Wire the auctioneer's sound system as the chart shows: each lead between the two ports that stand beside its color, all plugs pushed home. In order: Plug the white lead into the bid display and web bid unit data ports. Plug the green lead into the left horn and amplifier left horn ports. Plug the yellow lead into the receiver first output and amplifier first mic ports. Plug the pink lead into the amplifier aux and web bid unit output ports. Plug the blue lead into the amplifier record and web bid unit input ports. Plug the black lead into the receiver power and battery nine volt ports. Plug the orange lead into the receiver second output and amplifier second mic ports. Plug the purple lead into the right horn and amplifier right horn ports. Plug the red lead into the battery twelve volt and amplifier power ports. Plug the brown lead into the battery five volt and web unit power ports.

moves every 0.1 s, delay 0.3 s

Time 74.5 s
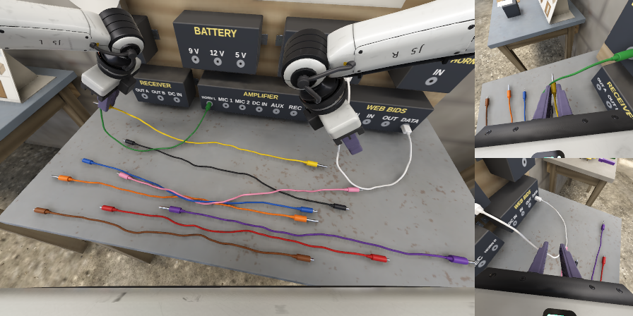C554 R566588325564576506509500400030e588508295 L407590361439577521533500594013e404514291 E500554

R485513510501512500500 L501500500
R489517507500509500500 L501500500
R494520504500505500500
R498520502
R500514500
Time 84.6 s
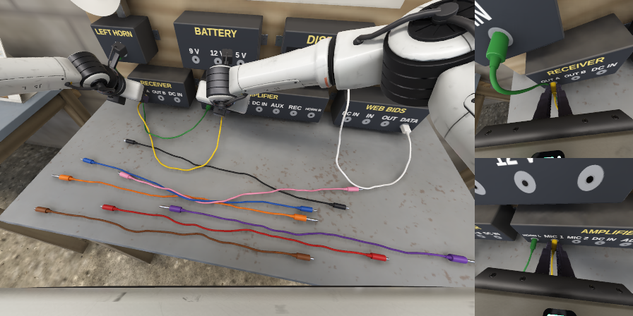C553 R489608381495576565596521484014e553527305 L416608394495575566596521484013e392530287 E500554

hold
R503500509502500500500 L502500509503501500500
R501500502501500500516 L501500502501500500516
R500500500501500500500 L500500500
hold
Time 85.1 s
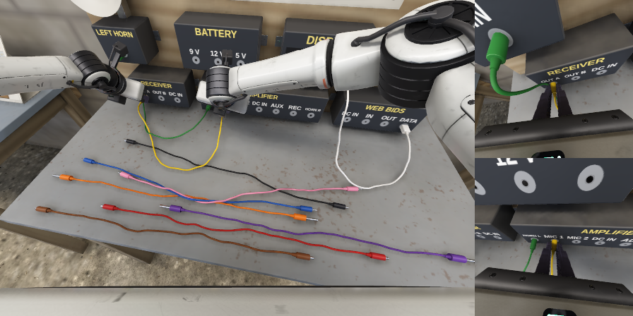C553 R489608381495575566596521484014e552527305 L416608395495576565596521484013e392530288 E500554

hold
R500500499500500500500 L500500500
R500497495 L499497496
R500492490 L500492490
R499486482e505483498 L502486482
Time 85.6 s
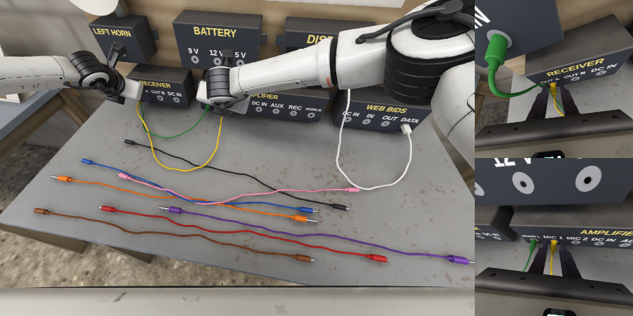C554 R489608380495575566596521484030e553526304 L416608393495575566596521484029e391529285 E500554

R499483476e506479497 L506481477
R499485472 L513482474
R497490470 L520485474
R496495471 L522488474
R496499473 L519490472e494490491
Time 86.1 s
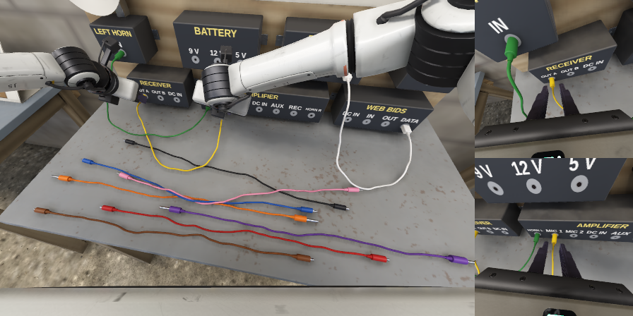C554 R489602371495575566596521484030e556520303 L418601384495575566596521484029e386526280 E500554

R495500475 L510490468
R495500475 L501489464
R497500475 L496489462
R499500476499502500500 L494489463500499500500
R507498479499505500500 L494491468500495499500
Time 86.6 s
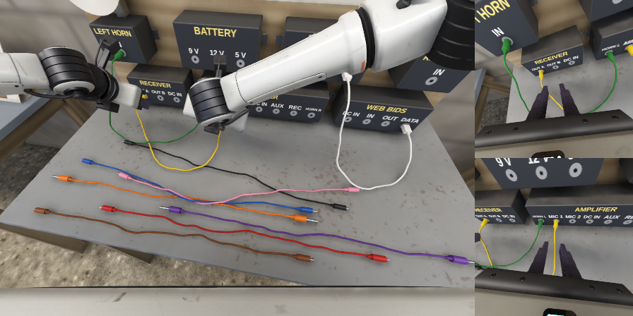C554 R487600356495575566596521484030e556514302 L427594368495575566596521484029e381521274 E500554

R517495482499508499500 L495493473500492498500
R529493484498513498500 L496495480501488498500
R537491485498516498500 L497497485501484498500
R541490486498517498500 L497498487501483498500
R542490486497518498500e513488496 L498498488501483498500e510492514
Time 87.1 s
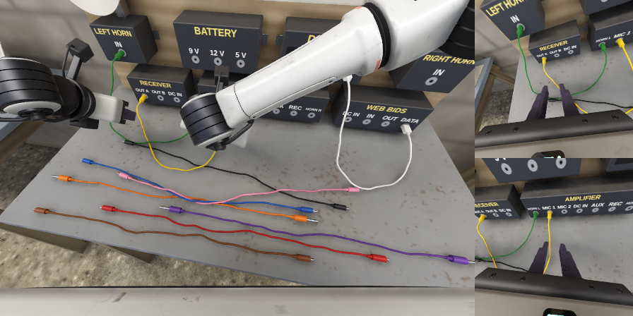C554 R491598344502576566595520475030e556512301 L424589350490574566598519493029e373522261 E500554

R542489486497518498500e513488495 L498498487501482498500
R542489486497518498500 L498498487501482498500
R542490485497518498500 L498499487501483497500
R542491485498518497500 L498499487501483497500
R541493485498518497500 L498500486501482498500
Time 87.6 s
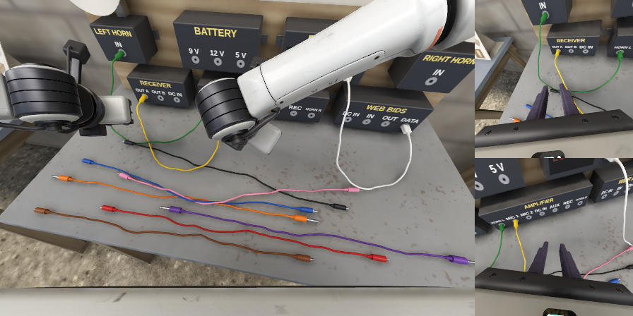C554 R514592336525578558582515444030e563505299 L423588343472573562595515526029e377519267 E500554

R541496485497518498500 L498501486501482498500
R541500485497518498500 L498503486501483498500
R540503484498518497500 L498505486501483497500
R540505483498518497500 L499506486501482497500
R540505484497518498500e519501495 L499506486501482498500
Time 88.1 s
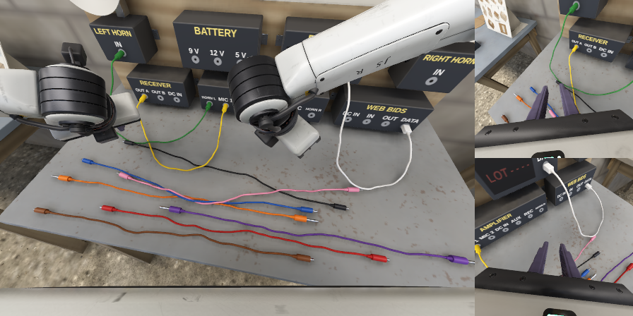C554 R537588328545579542558510419030e574502297 L422588335456574551582509556029e383518275 E500554

R540506484497518498500 L499506486501483498500
R539505484498518498500 L499506485502483497500e512496509
R539505483498518498500 L499506485502483497500e513491508
R537506484498517498500 L499506487501483498500e509495507
R531510487498514498500 L499511489500486498500e509498507
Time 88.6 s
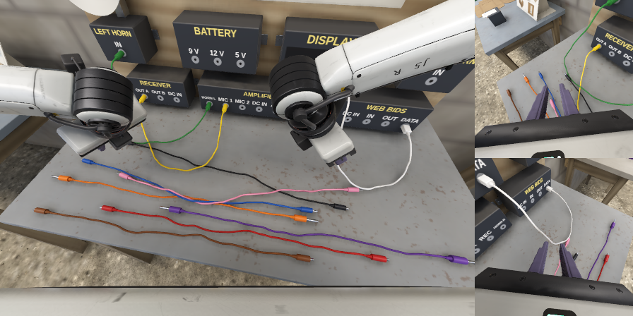C554 R560591319559578520528504404030e585504294 L421591327445575537559504581029e389520281 E500554

R523514490498511498500 L500516491500490498500e508498506
R513518494499506499500 L500519494501494499500e507503506
R506520498500502500500 L500520497
R502516500500501500500 L500516500500499500500
R500510500 L500509500
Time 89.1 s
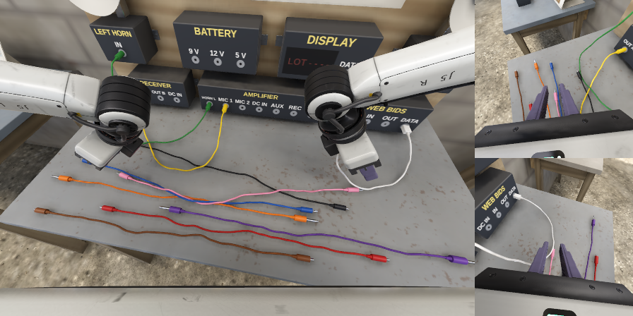C554 R577597312564577501501500400030e596507292 L421597321440576523536500593029e394517286 E500554

R499504500 L500504500
R500502500 L500502500
L500502500
R500501500
hold
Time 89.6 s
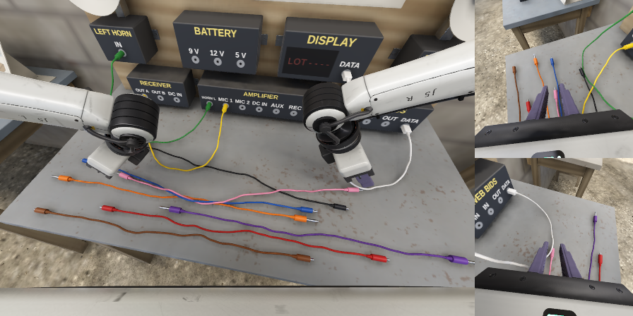C554 R577603311564577500500500400030e595512293 L421603320439576522535500594029e396520288 E500554

hold
R499507500500500500495 L501507499500500500492
R498515500 L502516499
R497521500 L503522499500501499500
R497523499 L503523498500501499500
R498520499 L501520498
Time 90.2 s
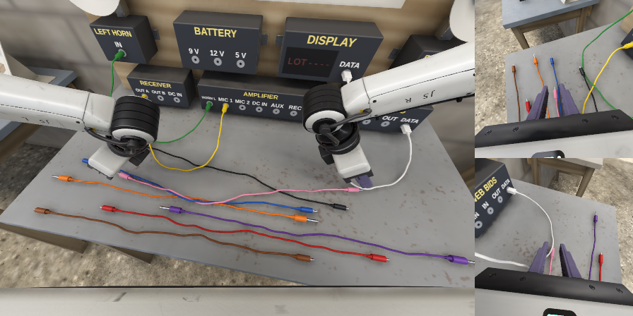C554 R577606311564577500500500400029e595514294 L421606320439576522535500594029e397523289 E500554

R500517500 L500517500
R500513501 L501513500
R500510500 L500510500
R500506499
L500502500
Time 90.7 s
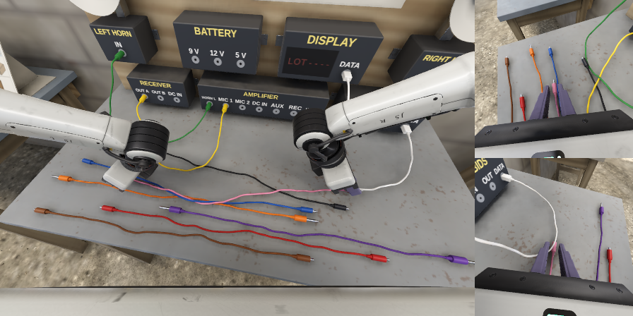C554 R576616311564577500500500400025e592519297 L422616319440577523536500593021e398528291 E500554

hold
R500502499500500500475 L500500500500500500478
hold
hold
hold
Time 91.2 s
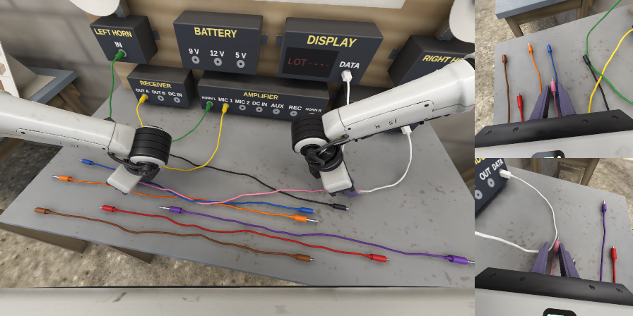C554 R576618311565576500500501400025e591521298 L422619320440577523536500593022e399529291 E500554

hold
hold
hold
hold
R500502499499500501516
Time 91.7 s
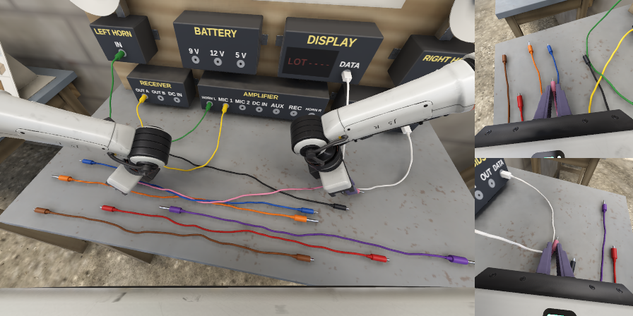C554 R576618311565576501500501400012e591521298 L422619319440577523536500593011e399529291 E500554

hold
hold
hold
hold
hold
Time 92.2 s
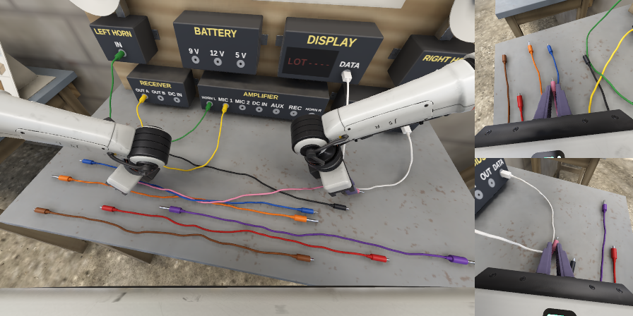C554 R576618312565576501500501400011e591521298 L422619319440577523536500593011e399529291 E500554

R501500501
R501496501
R500489500
R500480500
R500475500
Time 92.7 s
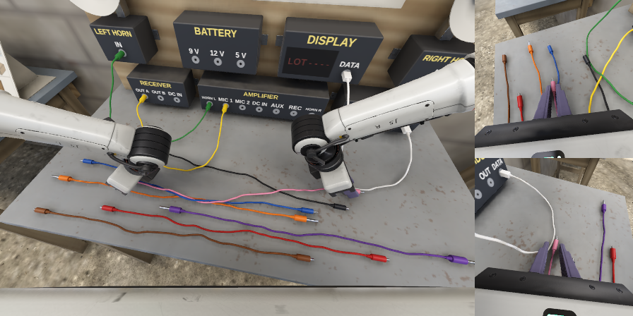C554 R576618311564577500500500400028e592521298 L422619319440577523536500593011e399529291 E500554

R500474500
R500479500
R500487500e499490497
R500494500
R500497500
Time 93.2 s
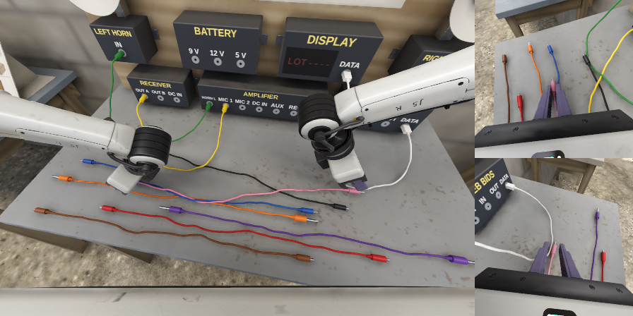C554 R576606311564577501500500400028e594515295 L422619319440577523536500593011e399529291 E500554

R500498500
hold
hold
hold
hold
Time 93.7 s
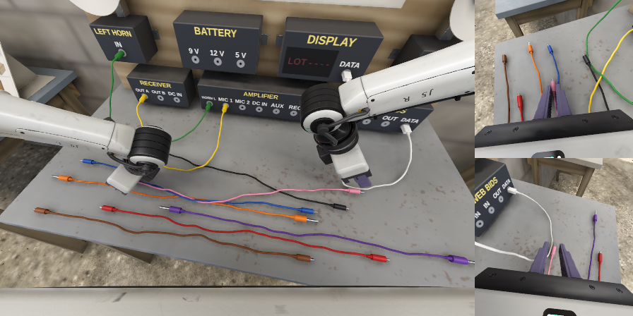C554 R576603311564577500500500400028e595512294 L422619319440577523536500593011e399529291 E500554

R500508499500496500500
R500516498500492500500
R500521497500490500500
R500523497500490500500
R500521498500493500500
R500517500
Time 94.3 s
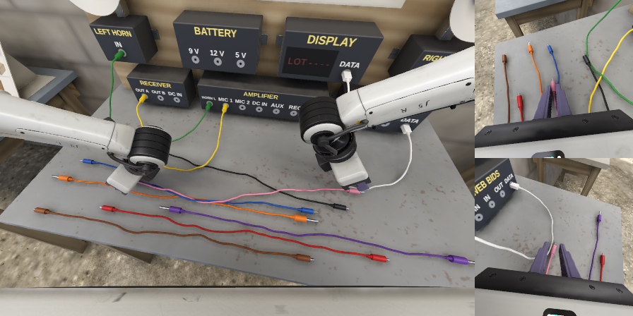C554 R576608311564577505508500400028e594513294 L422619319440577523536500593011e399529291 E500554

R500513500
R500510500500500500500e501511502
R500505500
hold
R500502500
